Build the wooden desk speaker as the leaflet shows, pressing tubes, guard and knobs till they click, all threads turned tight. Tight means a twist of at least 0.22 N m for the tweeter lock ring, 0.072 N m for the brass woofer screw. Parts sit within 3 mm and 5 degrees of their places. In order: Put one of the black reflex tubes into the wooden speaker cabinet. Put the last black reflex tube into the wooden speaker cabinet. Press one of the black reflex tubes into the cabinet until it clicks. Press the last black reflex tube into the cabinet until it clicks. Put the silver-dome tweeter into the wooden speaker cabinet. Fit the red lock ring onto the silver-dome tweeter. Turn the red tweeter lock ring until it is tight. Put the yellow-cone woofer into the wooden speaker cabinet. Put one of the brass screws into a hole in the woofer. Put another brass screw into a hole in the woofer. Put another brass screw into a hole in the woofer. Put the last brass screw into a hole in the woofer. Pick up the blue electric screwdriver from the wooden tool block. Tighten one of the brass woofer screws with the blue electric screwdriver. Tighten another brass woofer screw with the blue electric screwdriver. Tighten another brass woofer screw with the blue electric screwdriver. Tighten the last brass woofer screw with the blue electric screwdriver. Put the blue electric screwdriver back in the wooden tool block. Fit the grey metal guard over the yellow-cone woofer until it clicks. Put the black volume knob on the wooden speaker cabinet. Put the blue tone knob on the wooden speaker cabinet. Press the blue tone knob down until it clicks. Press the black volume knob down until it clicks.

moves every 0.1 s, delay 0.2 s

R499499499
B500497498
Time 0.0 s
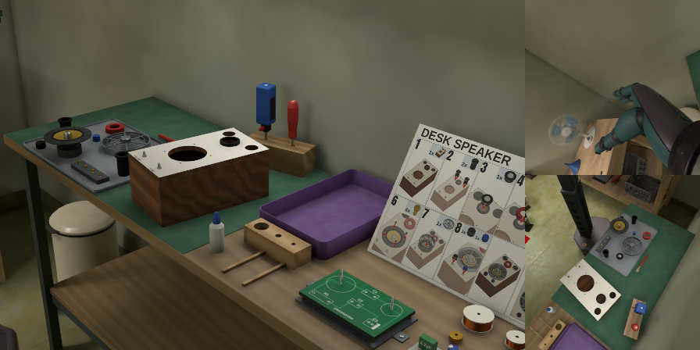C526 R292617760425506566566509574096t515488623i521606624m504606625r487607622l472604602e310528694

B499490494
B497480488
B495469483
B493459477
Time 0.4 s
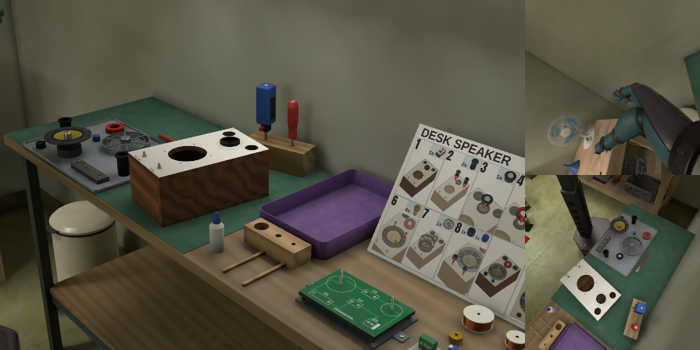C526 R294617758426506567567509574096t515488623i521606624m504606625r487607622l472604602e312528693

B492451472
R501500498 B490445468
B489440465
B489435462
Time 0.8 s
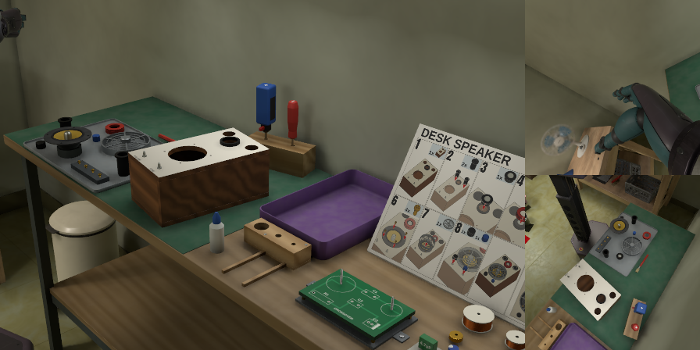C526 R317617744431506572572509568096t515488623i521606624m504606625r487607622l472604602e327528679

B488432460
B488431460
B488432460
B488433461
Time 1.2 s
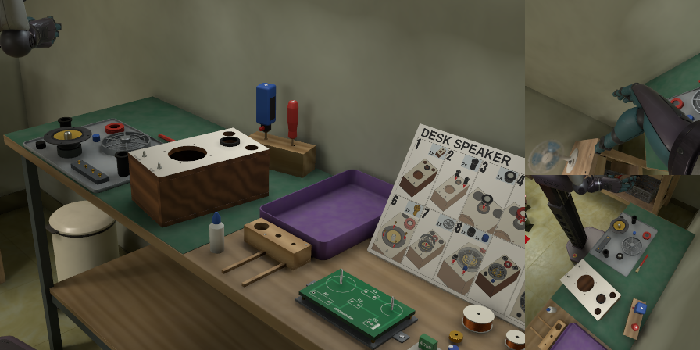C526 R344617724438506578579510561096t515488623i521606624m504606625r487607622l472604602e351528655

B489437463
B490442466
B491449470
B493456474
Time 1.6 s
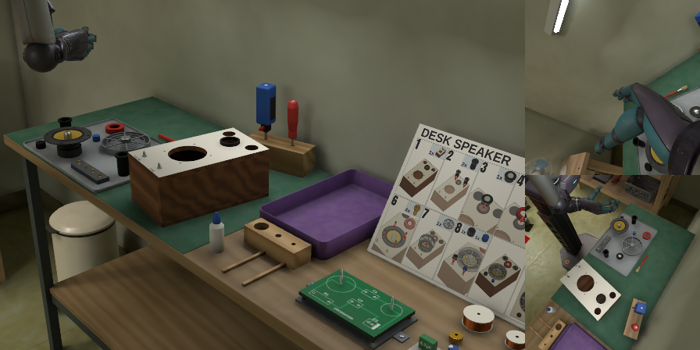C526 R377617692449506586586509551096t515488623i521606624m504606625r487607622l472604602e372528627

B494464479
B496474485
B498484491
hold
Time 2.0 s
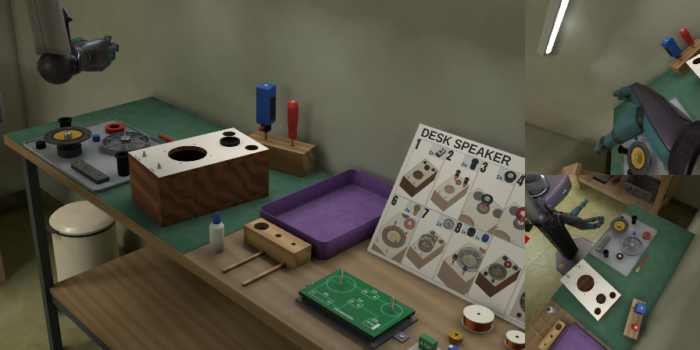C526 R394617673455506589589510544096t515488623i521606624m504606625r487607622l472604602e385528607

hold
hold
hold
hold
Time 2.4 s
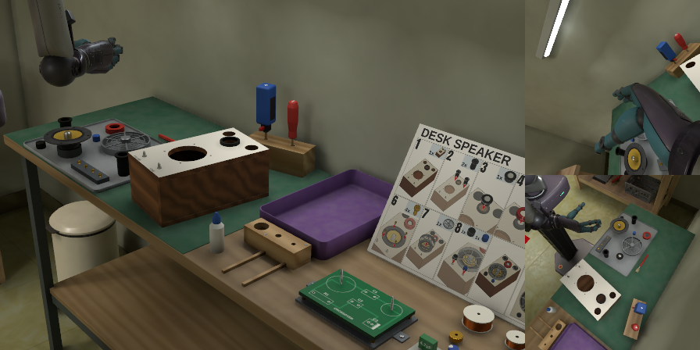C526 R396617670456506590590509543096t515488623i521606624m504606625r487607622l472604602e388528602

hold
hold
hold
hold
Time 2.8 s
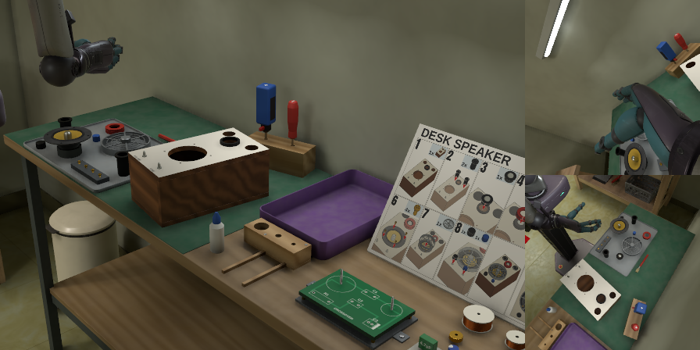C526 R396617670456506590590509543096t515488623i521606624m504606625r487607622l472604602e388528602

Rm500498500
Ri498500500m500481499r500489501l500498501
Ri496500500m500456485r500458494l502476507
Ri495500500m502444462r502436467l506446496
Rm502457456r503448447l507438468
Ri498500500m502481468r502477454l504461454
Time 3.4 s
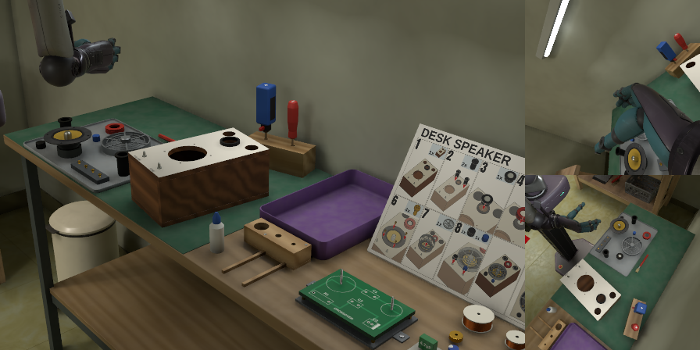C526 R396617670456506590590509543087t515488623i518605624m504574618r487579621l473590608e388528602

Rr501497475l502488462
Rm500499494r500500493
Rm500500495r500500498
Rr500500498l500500498
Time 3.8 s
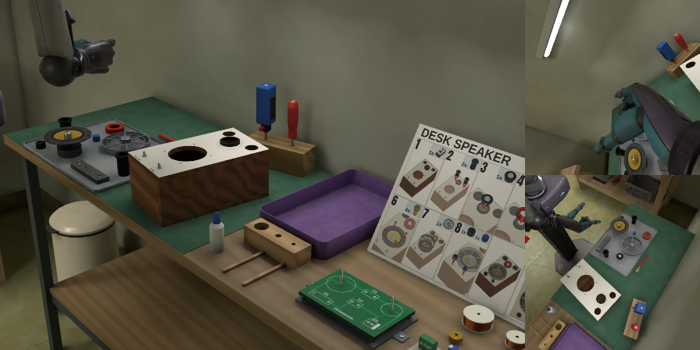C526 R396617670456506590590509543072t515488623i516605624m506544579r490541568l478539563e388528602

R500500501500501500500
R502501503500502501500
R503502506501504502500
R505503508501505502500e505504510
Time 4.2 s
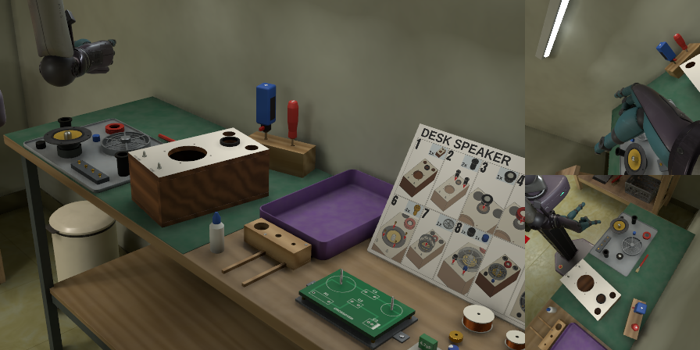C526 R396617670456506590590509543072t515488623i516605624m506544574r490540566l478539560e388528602

R507504510501507503500e506505515
R509506512501509503500e508506518
R510508513500511504500e509507519
R510511514500512505500e509508522
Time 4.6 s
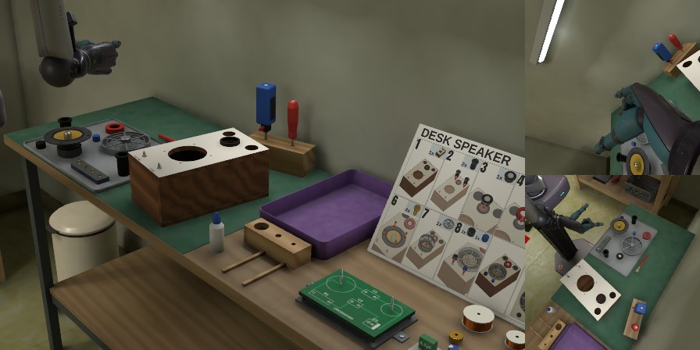C526 R399618674462504593592512537072t515488623i516605624m506544574r490540566l478539560e389529605

R510514514499513506500e508509525
R510517513498514506500e508511529
R509521512496516506500e507511532
R507525509494517505500e506513535
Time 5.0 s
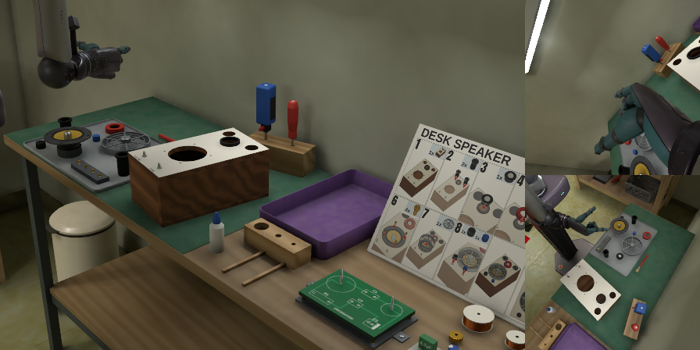C526 R403622679476502597596518523072t515488623i516605624m506544574r490540566l478539560e393532613

R505528506492518505500e504514537
R503531503491518505500e501514539
R501533499489518505500e498515541
R499534495487518503500e495516543
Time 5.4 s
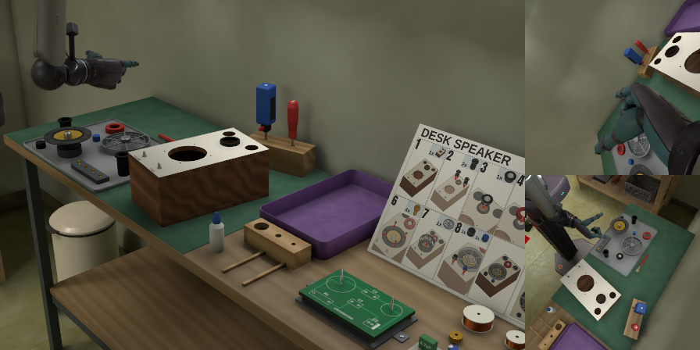C526 R407631683496509600597525502072t515488623i516605624m506544574r490540566l478539560e395537624

R500534492484519501500e492515542
R502534490483518499500e491514541
R505532491481518498500e487512538
R507529493481517498500e484510535
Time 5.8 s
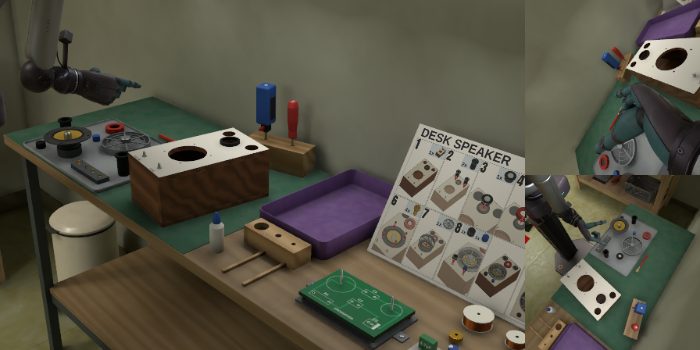C526 R408644681517525595594526477072t515488623i516606624m506544574r490540566l478539560e394542639

R506527494481516498500e483509532
R503525495482515499500e482508529
R499525494482515500500e482508527
R495523494484515502500e481507526
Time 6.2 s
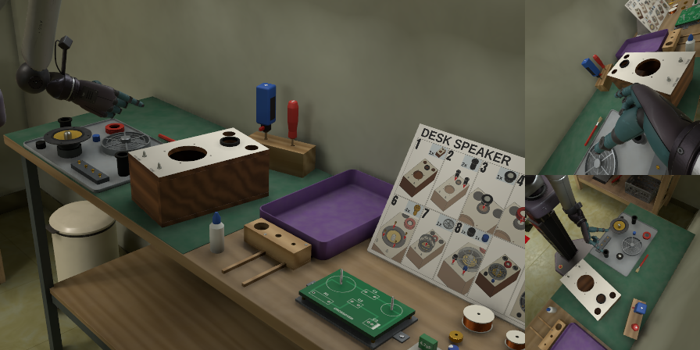C526 R411655678535544582587516454072t515488623i516606624m506544574r490540566l478539560e389546651

R491521493485514503500e481507524
R488519493487512503500e482506522
R486518492488511504500e483507519
R485516493490510504500e484506516
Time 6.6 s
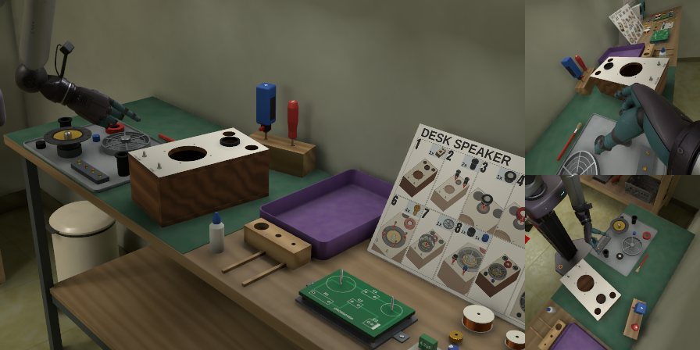C526 R409664676547560565578507437072t515488623i516606624m506544574r490540566l478539560e382549661

R484514493491509504500e485505514
R484512494492508504500e487504512
R486510495494507504500e489503510
R489508496496505503500e492502508
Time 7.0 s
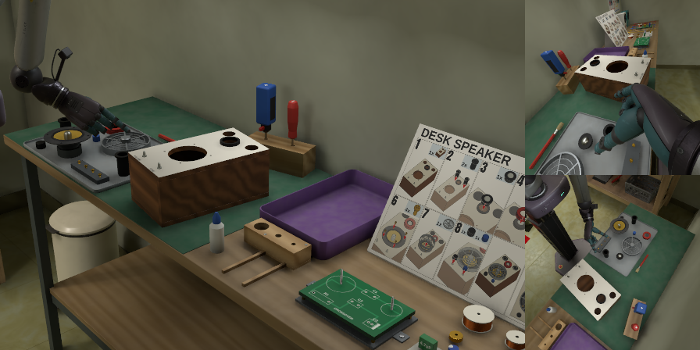C526 R404670673551569551570502428072t515488623i516606624m506544574r490540566l478539560e377551667

R492505497497504502500e494502505
R495503497498502501500
R497501498499501501500
hold
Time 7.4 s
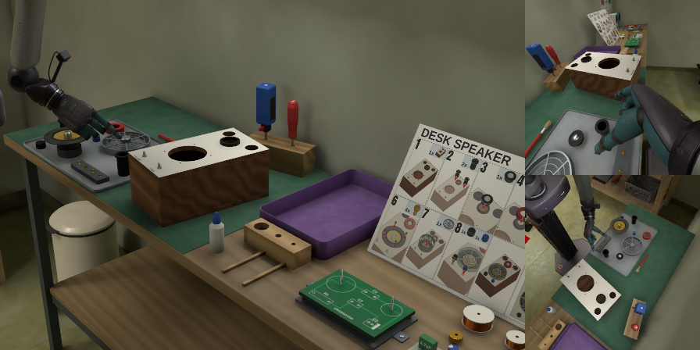C526 R400673672552573544565500424072t515488623i516606624m506544574r490540566l478539560e373553670

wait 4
R500499498
hold
hold
R504510501t500511501i499489501
R508521505
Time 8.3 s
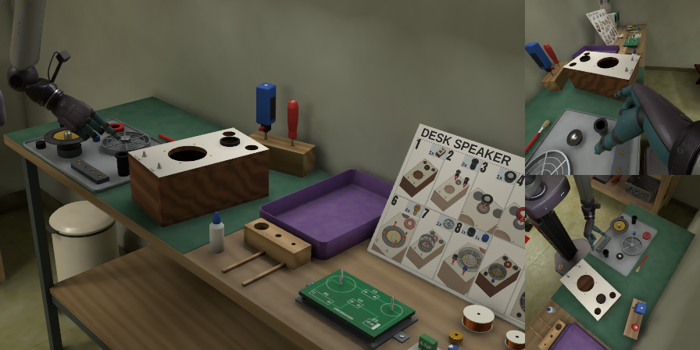C526 R400674672551574543565500424072t515488623i516606624m506544574r490540566l478539560e373553670

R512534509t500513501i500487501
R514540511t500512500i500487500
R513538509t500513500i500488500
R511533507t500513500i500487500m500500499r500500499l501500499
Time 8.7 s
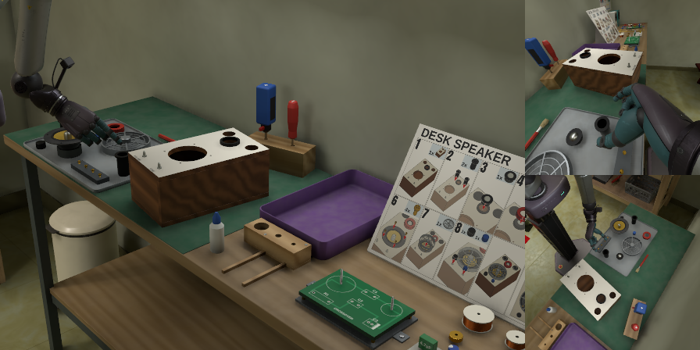C526 R402680674551574543565500424055t515499624i515594625m506544574r490540566l478539560e375559673

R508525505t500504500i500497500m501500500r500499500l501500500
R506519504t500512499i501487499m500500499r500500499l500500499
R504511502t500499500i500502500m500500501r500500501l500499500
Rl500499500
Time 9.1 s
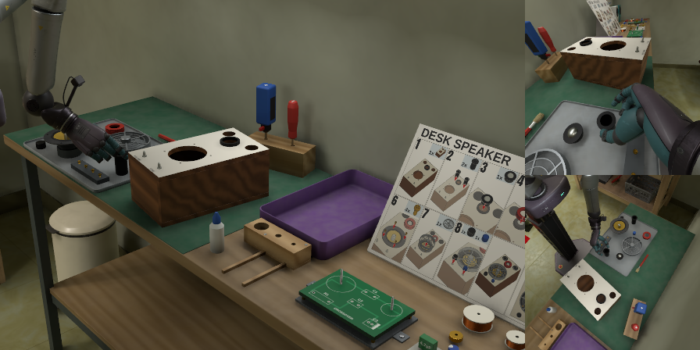C526 R406691677551574543565500424035t515512624i515580625m506544574r490540566l479539560e377571677

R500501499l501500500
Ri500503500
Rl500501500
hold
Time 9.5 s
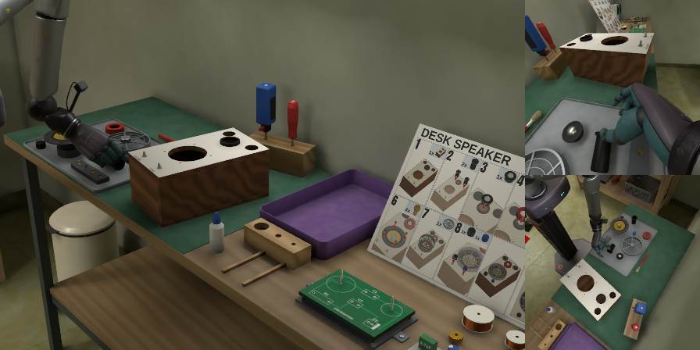C526 R407695678551574543565500424035t515513624i515581625m506544575r490540566l479538560e378574678

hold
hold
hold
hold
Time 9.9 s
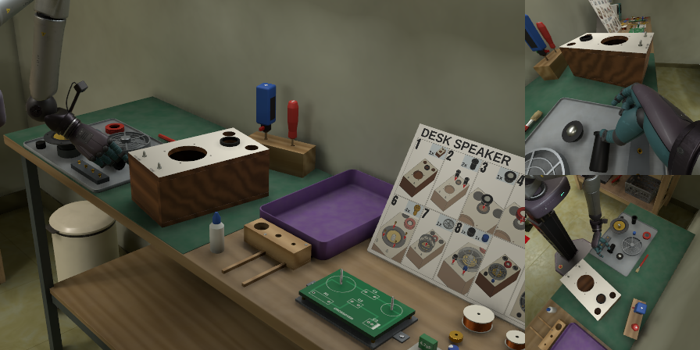C526 R407695678551574543565500424036t515512624i515582625m506544575r490540566l479539560e378574678

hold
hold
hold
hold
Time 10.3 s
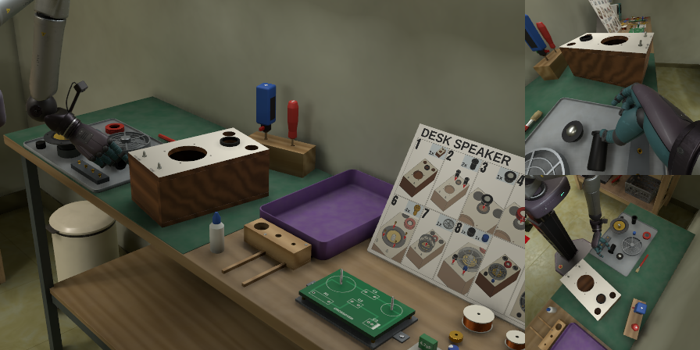C526 R407695678551574543565500424036t515512624i515582625m506544575r490540566l479539560e378574678

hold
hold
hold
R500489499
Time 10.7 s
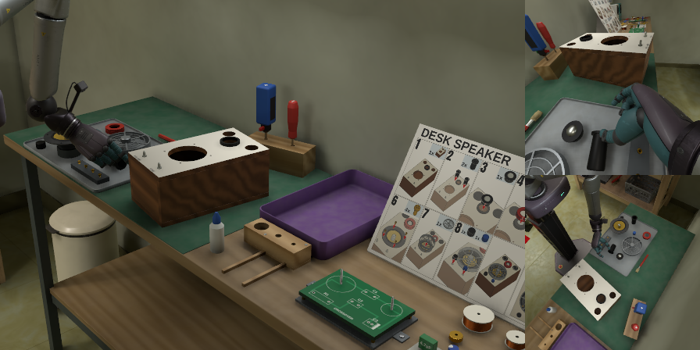C526 R407695678551574543565500424036t515512624i515582625m506544575r490540566l479539560e378574678

R500478499
R500468499
R500466498
R500470498
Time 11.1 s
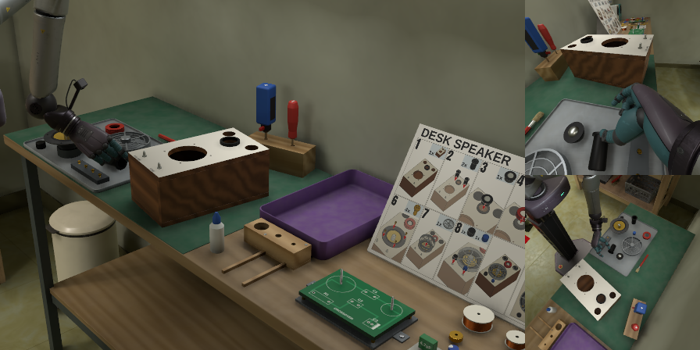C526 R407692678551574543565500424036t515512624i515582625m506544575r490540566l479539560e377571677

R500477499
R500486499
hold
hold
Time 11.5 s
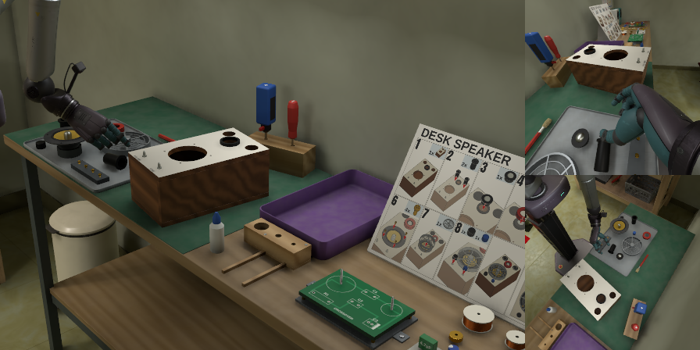C526 R407682678551574544565500424036t515512624i515582625m506544575r490540566l479539560e376560673

hold
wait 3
R500489499
R500478499
R500468499
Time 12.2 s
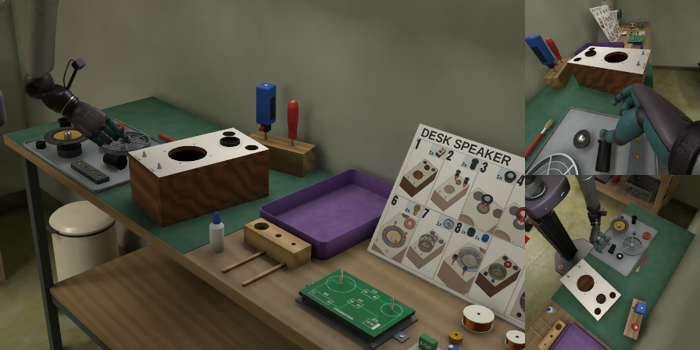C526 R407680678551574543565500424036t515512624i515582625m506544575r490540566l479539560e376558672

R500466498
R500470498
R500477498
R500486499
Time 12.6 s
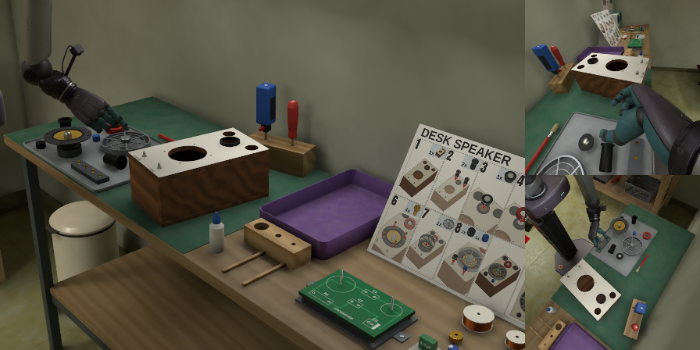C526 R407671678551574544565500424036t515512624i515582625m506544575r490540566l479539560e374549667

hold
hold
hold
hold
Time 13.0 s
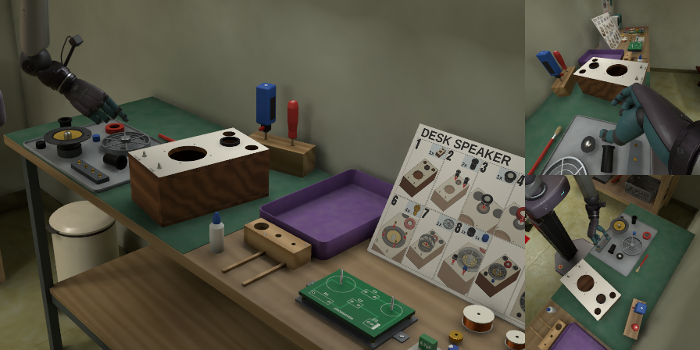C526 R407665678551574543565500424036t515512624i515582625m506544575r490540566l479539560e372543663

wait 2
R500489499
R500479499
R500468498
R500466498
R500470498
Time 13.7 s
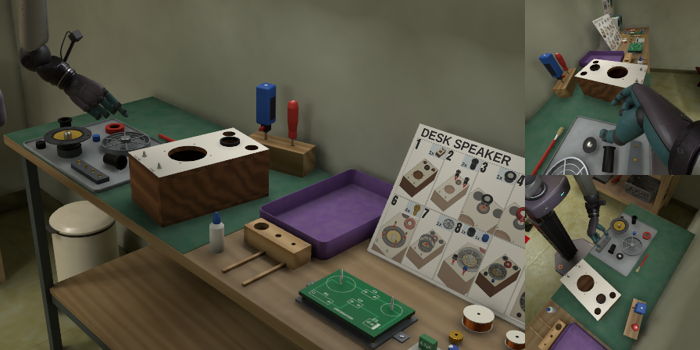C526 R407661678551574544565500424036t515512624i515582625m506544575r490540566l479539560e371541661

R500477499
R500486499
hold
R500498498
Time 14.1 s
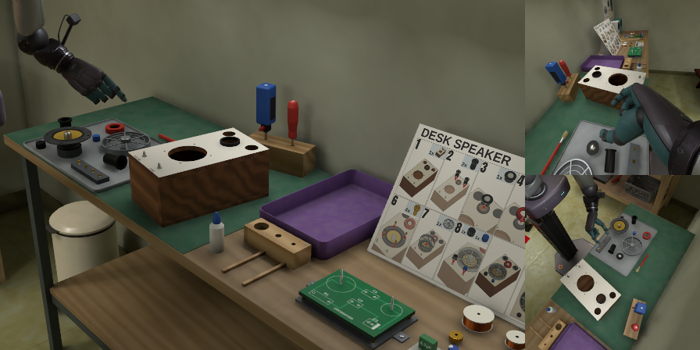C526 R407651678551574544565500424036t515512624i515582625m506544575r490540566l479539560e367532653

hold
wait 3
R499503499501505502500t500505500i500495500m500500499r500500499
R499506500503510505500t501520497i502481497m500500497r500500498l500500498
R499510502504515508500t500509499i500491499m500500499r500500499l501500500
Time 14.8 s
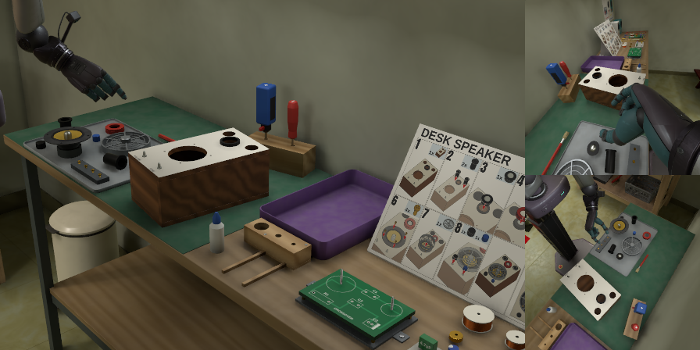C526 R407650678551574544565500424036t515512624i515582625m506544575r490540566l479539560e367530652

R499511502506518509500t500497500i500503500m500500501r500500501
R499512502506520510500r500500501l500500501
R499513502506520510500i499507501m500500501
R499513502506520510500
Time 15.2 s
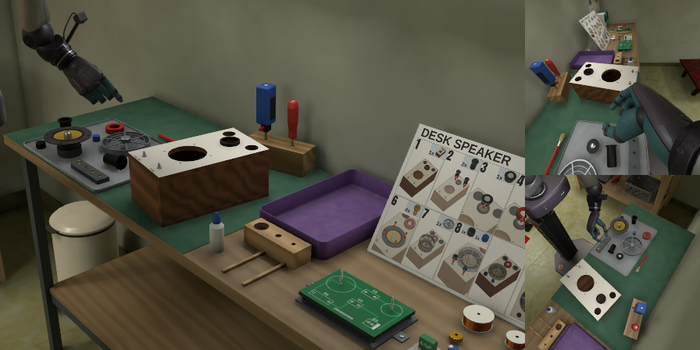C526 R407653679552576539552508415020t516522623i516571624m506544573r490540565l479539559e369532652

R499513502506520510500
R500513502506520510500
R500513502506520511500
R500513502506520511500
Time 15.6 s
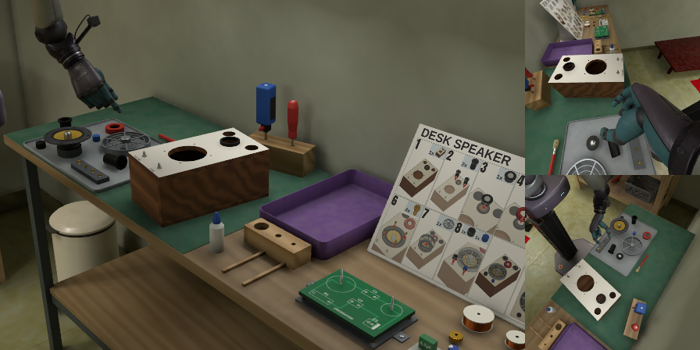C526 R407658680551579532531518407031t515515624i515579625m506544574r490540566l478539560e373534652

R499513502506520510500
R499513502506520510500
R499513502506520510500
R500513501506520511500
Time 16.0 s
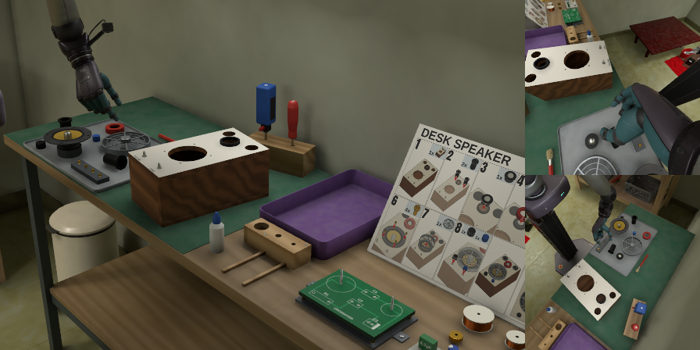C526 R406663681548584525501528404032t515514624i515579625m506544574r490540566l478539560e380538651

R500513501506520510500
R500513501506520510500
R500513502506520510500
R500513502506520510500
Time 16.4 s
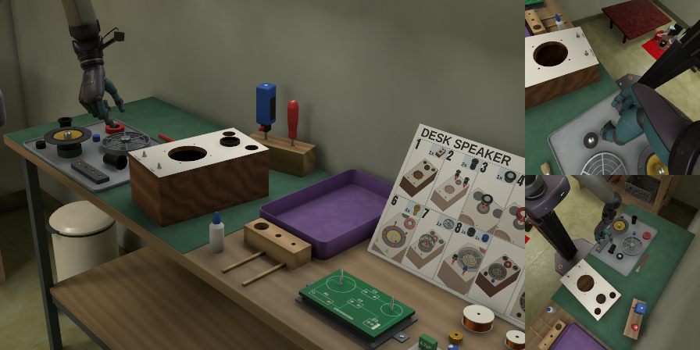C526 R406668681543588520474533409032t515514624i515579625m506544574r490540566l478539560e387542649

R500513502506520511500
R500513502507518511500
R501514501507515513500
R501514500508507515500
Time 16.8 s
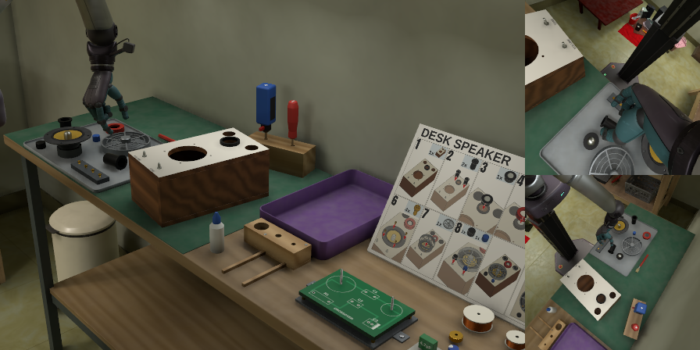C526 R406673683536592516449534421032t515514624i515579625m506544574r490540566l478539560e394547645

R502514499509498517500e534528467
R502513499510492518500e534531464
R502513500511489518500
R502513500511489518500e527536469
